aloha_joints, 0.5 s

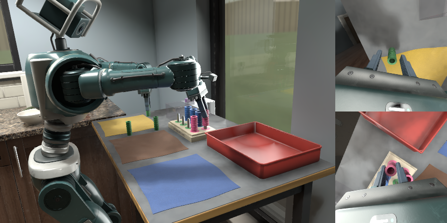R joints 93 30 -92 93 -105 95 -72, 528 -153 98, 22 -22 -95, -71 -71 0, 27. L joints 84 61 -88 111 85 -88 25, 426 273 50, 1 0 -100, -43 -90 -1, 51. Torso joints 416. Base. Camera -12 -1052 406, 37 89 -27, 91 -40 -6
[1.466, 1.067, -1.535, 1.946, 1.492, -1.530, 0.436, 0.46, 1.622, 0.518, -1.610, 1.619, -1.826, 1.656, -1.265, 0.24, 0.416, 0.000, 0.000, 0.000]

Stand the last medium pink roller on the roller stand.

[1.466, 1.066, -1.535, 1.945, 1.492, -1.530, 0.435, 0.46, 1.595, 0.518, -1.627, 1.619, -1.851, 1.629, -1.256, 0.22, 0.416, 0.000, 0.000, 0.000]
